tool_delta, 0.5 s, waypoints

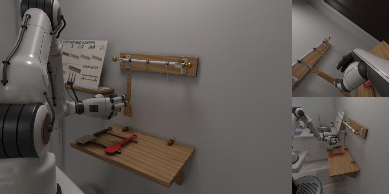R -125 210 962, 50 -7 86, 86 1 -51, 36, tips 21 38 177, 34 95 178, 8 95 178, -14 57 94, -30 56 84. Base. Camera 448, 1 20 98, 100 -7 0

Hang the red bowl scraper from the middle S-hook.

R432532466500434500510t500496500i500505500m500506500r500500499l500500500 B500500500
